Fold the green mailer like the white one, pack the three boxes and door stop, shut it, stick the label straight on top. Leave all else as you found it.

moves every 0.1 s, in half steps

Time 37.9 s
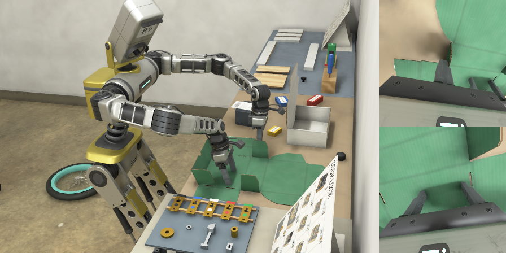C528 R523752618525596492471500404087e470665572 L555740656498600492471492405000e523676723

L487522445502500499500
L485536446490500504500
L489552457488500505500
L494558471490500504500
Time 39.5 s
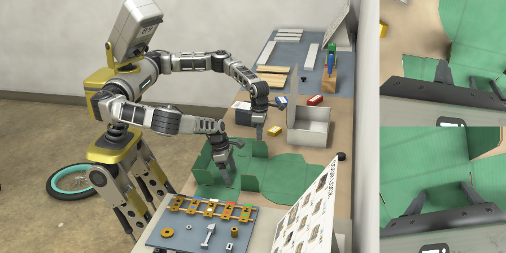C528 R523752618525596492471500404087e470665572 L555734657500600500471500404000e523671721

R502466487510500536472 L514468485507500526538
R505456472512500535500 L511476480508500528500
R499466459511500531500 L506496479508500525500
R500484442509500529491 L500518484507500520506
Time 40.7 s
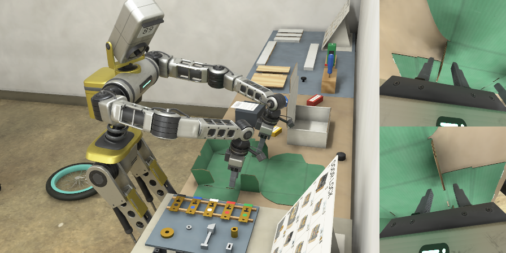C528 R523744600484599505472500404050e469667570 L554742653474596508471500404044e517679698

hold
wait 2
R499500498 L498500501
hold
hold
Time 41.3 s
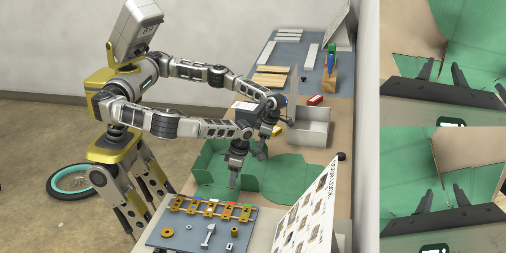C528 R523744600484599505472500404050e469667570 L554742653474596508471500404044e517679698

hold
L499500498500500500460
R498500501 L496500498500500500460
L496500498500500500460
L500500500500500500485
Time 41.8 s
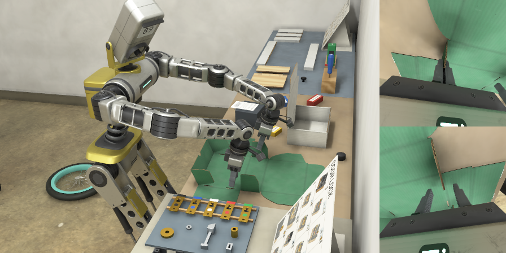C528 R523744600484599505472500404050e469667570 L554742653474596508471500404002e518678699

hold
hold
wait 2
R499500498 L497498500498500489500
L493494501494500478500
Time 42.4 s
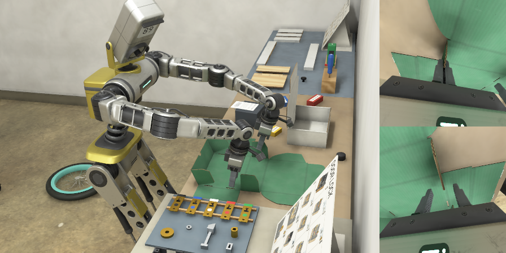C528 R523744600484599505472500404050e469667570 L554742653475596508471500404002e519678702

R497500500 L490494504492500472500
R497500500 L488494505491500471500
L485494505490500467500
L484494506490500467500
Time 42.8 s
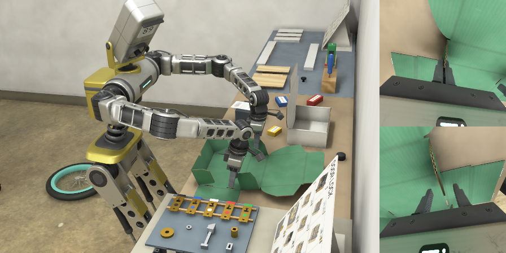C528 R522744600484599505472500404050e468667569 L551740653496600502472501404002e522673718

L484494503490502467500
L484498503490502464500
L484498503490500464500
L484498506488500465500
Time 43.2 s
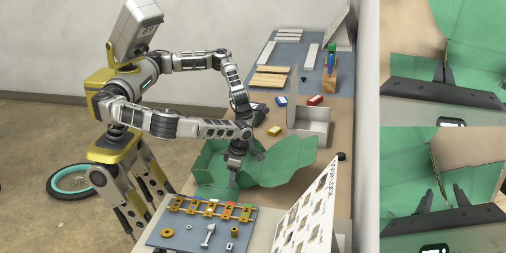C528 R522744600484599505472500404050e468667569 L548739654522597494472500404002e523670728

L484500506490502467500
L485502505491502465500
L487502503492500470500
L493502501496500483500
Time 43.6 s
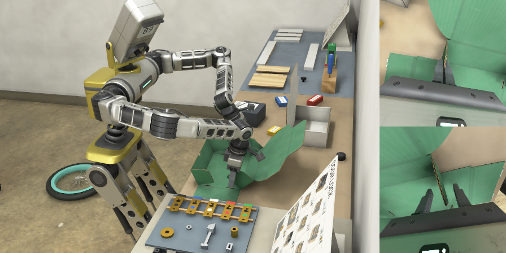C528 R522744600484599505472500404050e468667570 L544739656547587486471500404002e522670732

hold
hold
R500500500499500498460
R500500500499500498460
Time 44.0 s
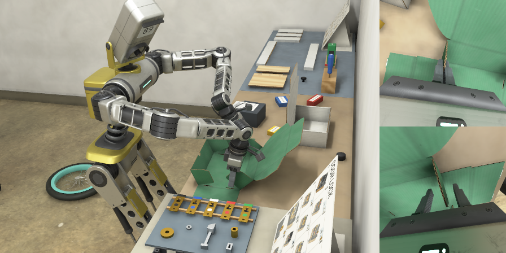C528 R522744600484599505472500404036e468667569 L544739656549586486471500404002e522670732

R500500500500500500464
hold
hold
hold
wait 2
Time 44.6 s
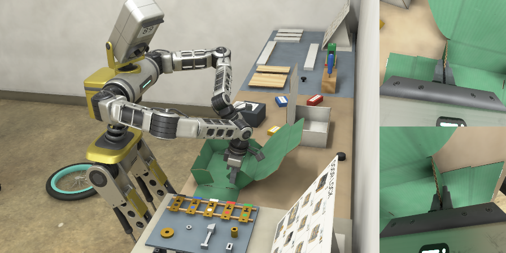C528 R522744600484599504471500404002e468667569 L544739656548586486471500404002e523670732

hold
hold
L500498500499500498525
Re500500500 L494488502e500488503
R501500502 L472456508500500500500e498468507
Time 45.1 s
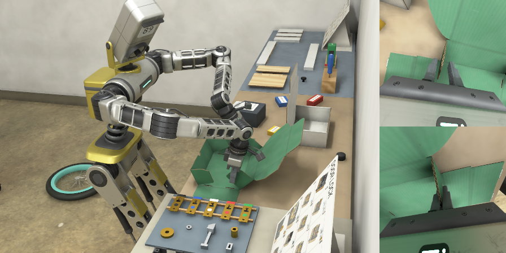C528 R522744600483599505472500404002e468667570 L543737656549586486472500404027e522669732

R500500500e496492498 L448430516502500506488
R497502500497502487500 L423444527508500525500
R496506501493502477500 L407470536514500546480
R496508501492500475500 L398488538517500557500
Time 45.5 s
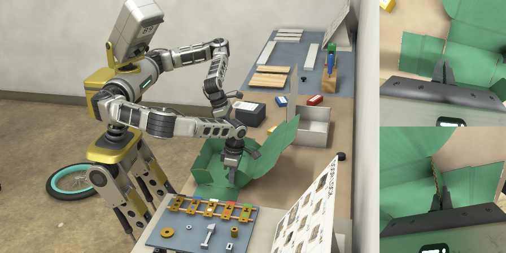C528 R521745600494600502471500404002e466665567 L525727662528596492471500404004e522662736

R496506501492500475500 L402498537517500557495
R494508500492500475500 L429518527514500544500
R494508500492500475500 L458536515508500528500
R496508501492498475500 L488532505503500513500
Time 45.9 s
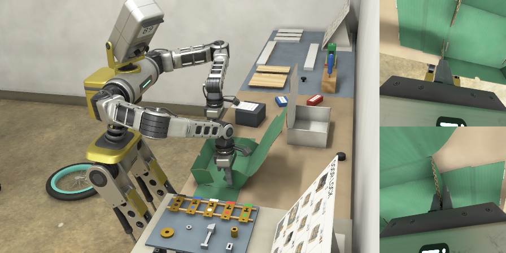C528 R520746600510599497471500404002e461663563 L512730667502600500471500404000e522665738

R496508501492498475500 L509520498501500504500
R496508501492500475500 L519512494
R496510501493500477500 L519514494
R497510500493498477500 L517516496
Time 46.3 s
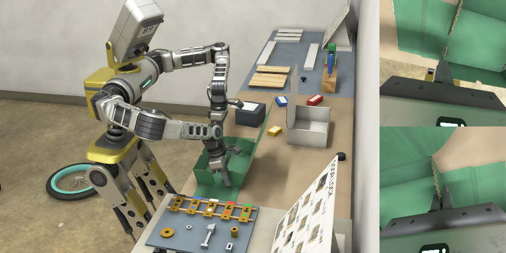C528 R519748601530595491471500404002e458663560 L516733666500600500471500404000e522667737

R497510500492498475500 L516516497
R497510500491500471500 L509512498
R498512501491500471500
R500512500494500478500
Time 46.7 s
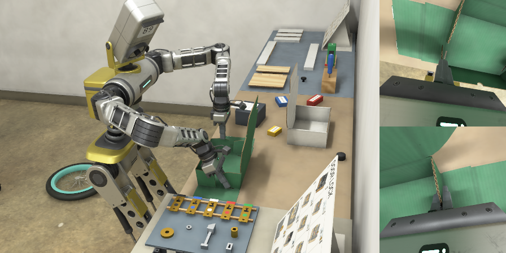C528 R518750601548586485471500404002e455667558 L518735665501600500471500404000e522667736

R500512500496500490500 L500502506
R500512500 L511488525
R502516499 L529474549
Re507502505 L546480569
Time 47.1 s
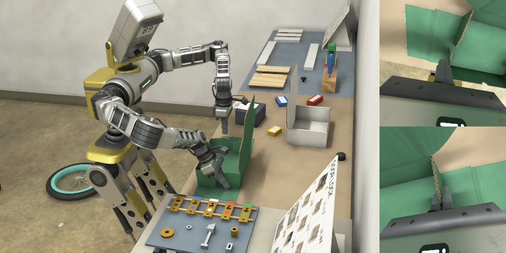C528 R518751601550585485471500404002e455668558 L522731673500600500471500404000e521666742

L552502582
L554520583503500500500
L551532580
L545544570506500498500
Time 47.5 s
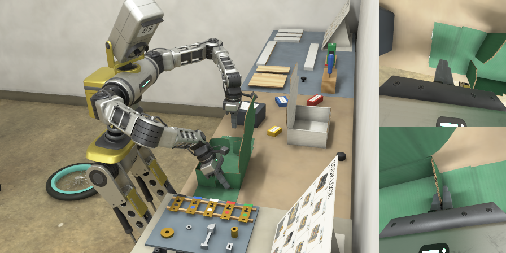C528 R518751601550585485471500404002e456667558 L533736691500600501471501404000e515668757

L537554558509500498500
L532562549510500496500
L528560542510500496500e498512504
L517538525
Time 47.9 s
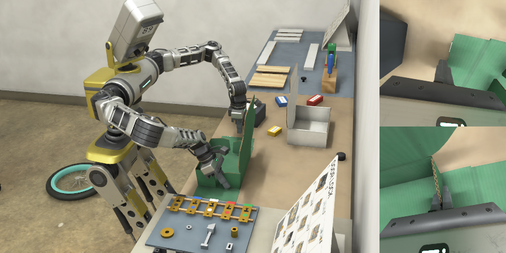C528 R518751601550585485471500404002e455667558 L539749701502600508471509405000e514672761

L507512508
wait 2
L502500499
hold
L503500497
hold
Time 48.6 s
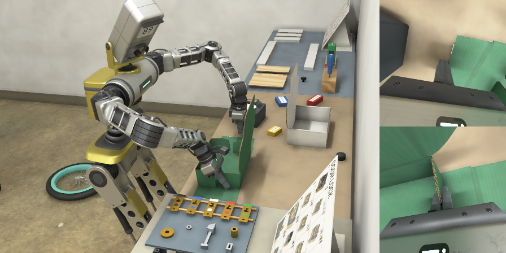C528 R518751601550585485471500404002e455667558 L540749701503600508471509405000e514672761

L503500497
hold
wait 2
L499510498
L497518500
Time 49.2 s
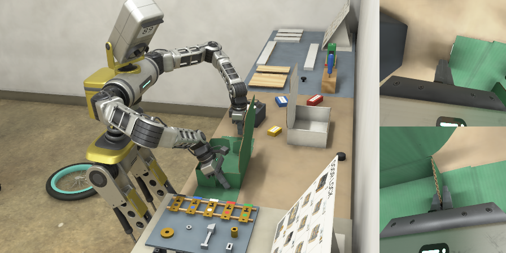C528 R518751601550585485471500404002e455667558 L540750701502600508471509405000e514672760

L496520501500498500500
L496518501
L495512491
L497502484
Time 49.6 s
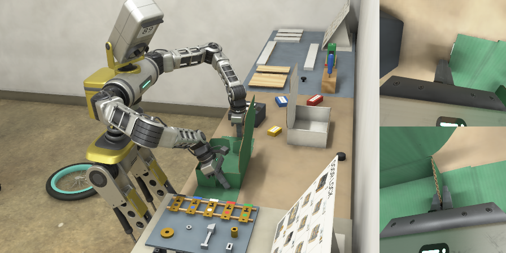C528 R518751601550585485471500404002e455667558 L539753701503600508472509404000e514673760

L497488484498500501500
L499472490494500502500
L498464486483500504500
L497466481472500508500
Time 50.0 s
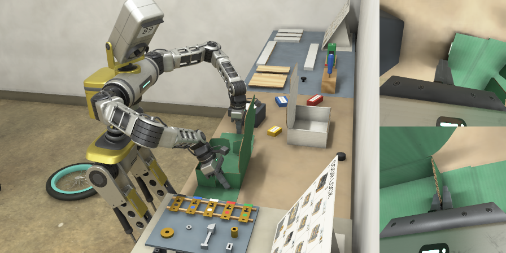C528 R518751601550585485471500404002e455667558 L538747699500600501473501404000e513672762

L494472478467502510500
L494478478462502511500
L493486477462500511500
L493494474462500511500
